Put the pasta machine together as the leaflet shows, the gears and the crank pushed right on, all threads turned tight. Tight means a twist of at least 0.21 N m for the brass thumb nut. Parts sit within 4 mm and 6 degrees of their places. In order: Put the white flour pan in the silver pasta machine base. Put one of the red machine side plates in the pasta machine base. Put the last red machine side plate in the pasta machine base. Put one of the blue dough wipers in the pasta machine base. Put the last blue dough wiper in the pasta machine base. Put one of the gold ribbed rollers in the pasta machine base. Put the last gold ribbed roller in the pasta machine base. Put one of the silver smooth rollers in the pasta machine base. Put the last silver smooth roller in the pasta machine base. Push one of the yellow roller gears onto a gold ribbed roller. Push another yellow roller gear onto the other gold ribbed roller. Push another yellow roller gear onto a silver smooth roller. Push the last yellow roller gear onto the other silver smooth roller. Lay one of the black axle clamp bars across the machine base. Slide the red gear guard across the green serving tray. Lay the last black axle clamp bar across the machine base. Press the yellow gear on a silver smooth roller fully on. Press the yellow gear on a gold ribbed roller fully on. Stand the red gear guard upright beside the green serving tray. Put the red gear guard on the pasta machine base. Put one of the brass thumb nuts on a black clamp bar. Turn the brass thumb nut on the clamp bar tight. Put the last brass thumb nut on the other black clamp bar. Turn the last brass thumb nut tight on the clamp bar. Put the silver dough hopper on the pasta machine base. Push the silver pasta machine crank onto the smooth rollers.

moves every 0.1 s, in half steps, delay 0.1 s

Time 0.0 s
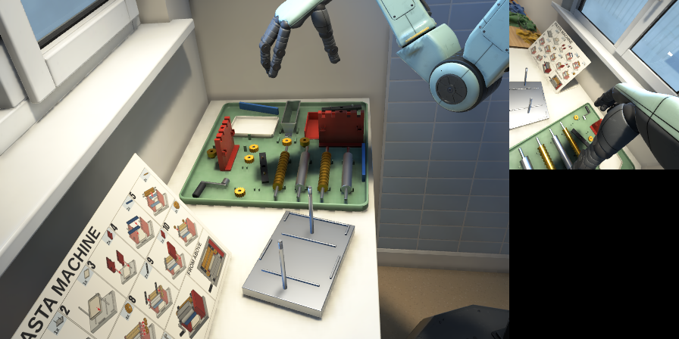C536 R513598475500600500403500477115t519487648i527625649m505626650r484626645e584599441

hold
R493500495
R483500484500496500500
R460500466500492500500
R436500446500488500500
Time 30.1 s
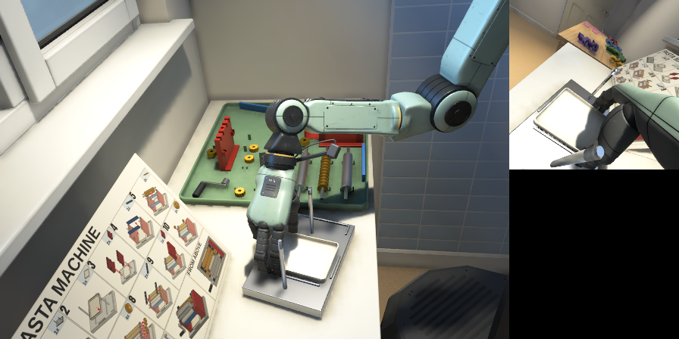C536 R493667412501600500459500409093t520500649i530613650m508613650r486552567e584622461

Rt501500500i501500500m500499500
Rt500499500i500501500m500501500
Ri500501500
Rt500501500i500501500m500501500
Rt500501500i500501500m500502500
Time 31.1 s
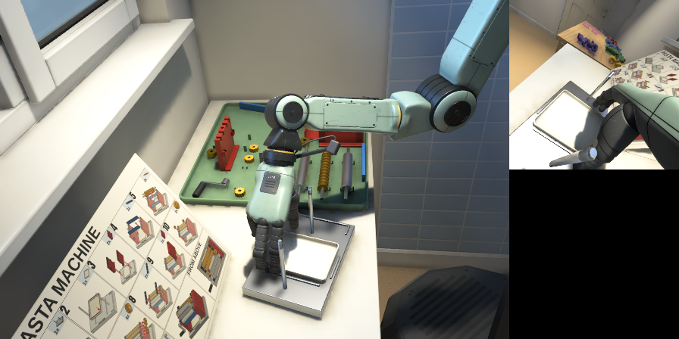C536 R493664412501600500458501409110t520492648i531621650m509621650r486551571e583622460

R477458566504528502500t500512500i500489500m500489500
R469466591506538502500t500512500i500489500m500489500
R462474608507542503500t500511500i500489500m500489500
R460478613508546506500t500511500i500489500m500489500
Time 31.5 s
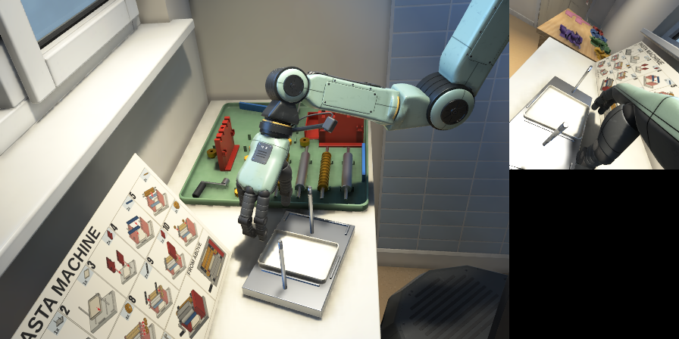C536 R488655426500600503441502420085t520504648i531608650m508610650r486549579e584622464

R459478615508548506500t500511500i500490500m500489500
R459478615509546504500t500511500i500490500m500489500
R457476614511546505500t500510500i500489500m500489500
R457478616511548505500t500509500i500489500m500489500
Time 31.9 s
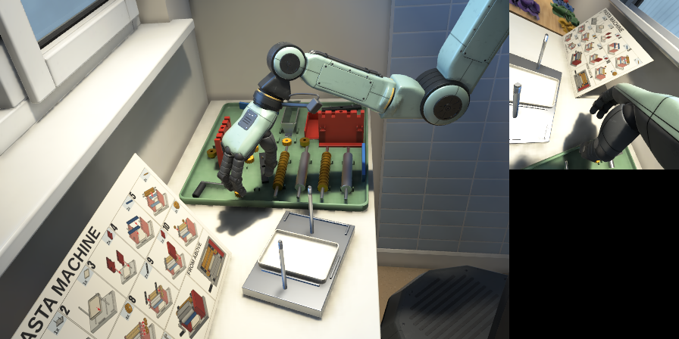C536 R479650452499600508416503445058t519518649i531595650m508596650r486549579e583622469

R457478614509546504500t500509500i500489500m500489500
R457478614508546506500t500508500i500496500m500495500
R459480615508548506500t500502500i500496500m500495500
R459488615511546505500t500503500m500498500
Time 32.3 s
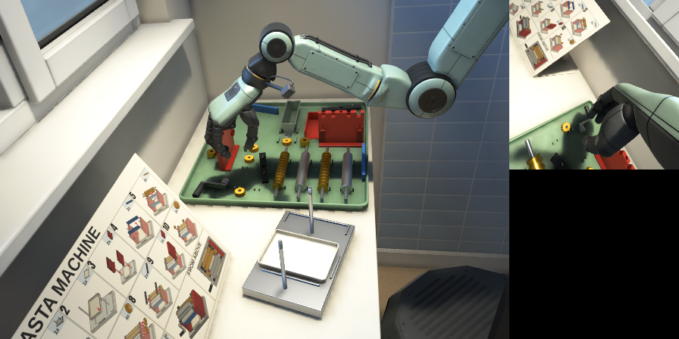C536 R470645477500599514402503479035t519529649i531582650m508583650r486549579e578620473

R460496607511544505500t501505499i499496500m500496499r500500499
R468510588507536505500t500501500i500499500m500499500r500500501
R477522566505524504500t500502500i500499500m500498500r500500501
R487522538506514502500t500499500i500501500m500501500r500500501
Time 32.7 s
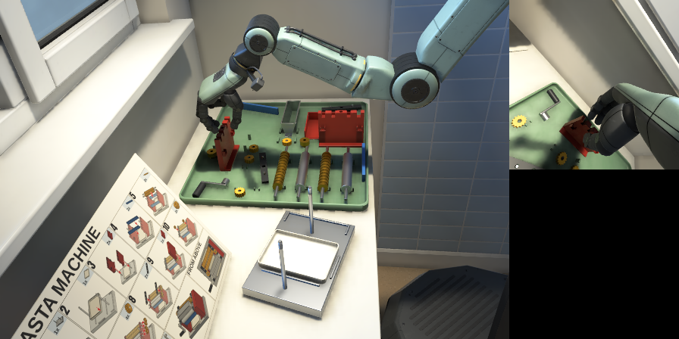C536 R462644501503598519401501511028t520533648i530580650m508580649r486549579e571616478

R494516515t500499500m500501500
R499510502
R500504500
hold
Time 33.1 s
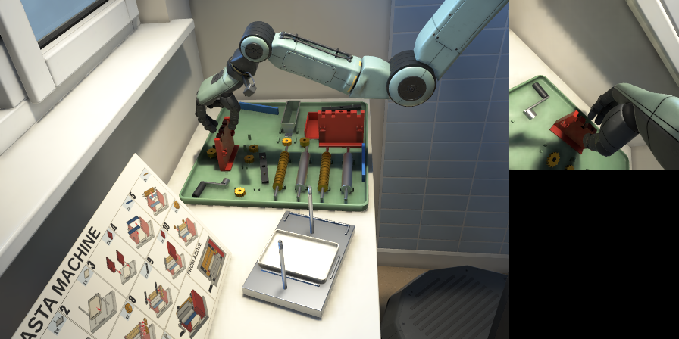C536 R460648506503598521402499517030t520532648i531580650m508581650r486549580e571615479

hold
hold
R498510506
R496522509500502500500
R495538513
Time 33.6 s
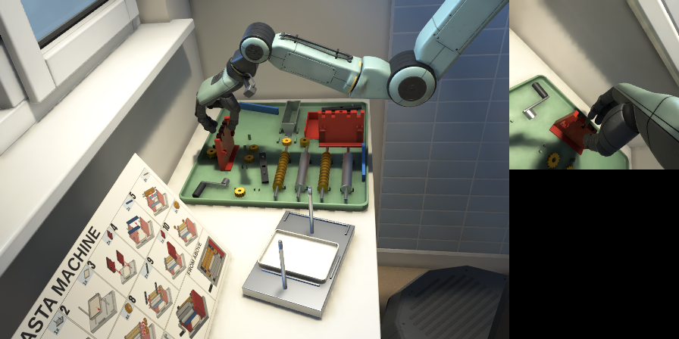C536 R460649506503598521402499517030t520532648i531580650m508581650r486549580e571615479

R497546514t500501500i500499500m500499500
R501536509500500500500t500504500i500496500m500496500
R501520503
Rt500504500i500495500m500495500
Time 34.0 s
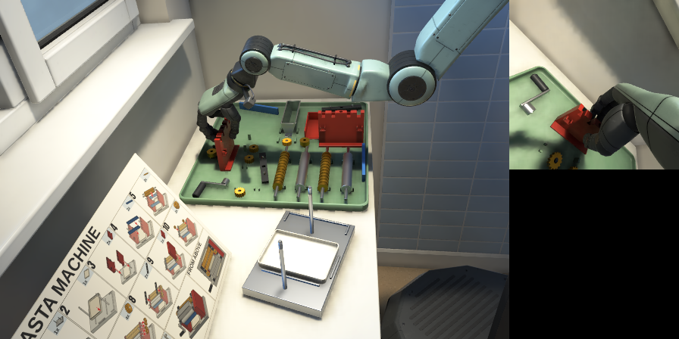C536 R459657509504598521402500518028t520533648i531579650m508579650r486549580e571615480

R500502500t500503500i500495500m500495500
Rt500503500i500495500m500495500
Rt500503500i500495500m500495500
Rt500503500i500495500m500495500
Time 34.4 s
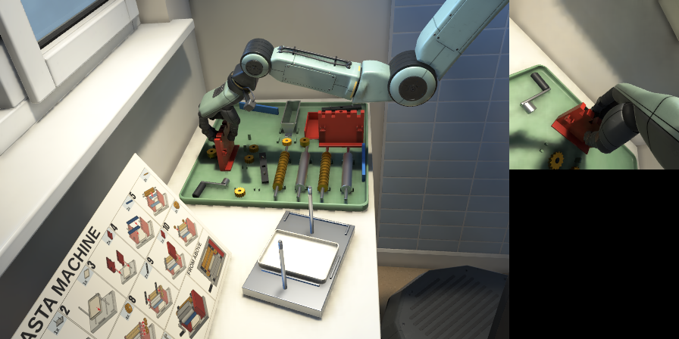C536 R459658509503598521402499518017t520537648i531573650m508573650r486549580e571616480

R502498501t500503500i500495500m500495500
R502494501t499503500i500500499m500501500
R500488500t501511497i499494498m499495498r500500498
R500470500t502524491i498489495m499489494r500500496
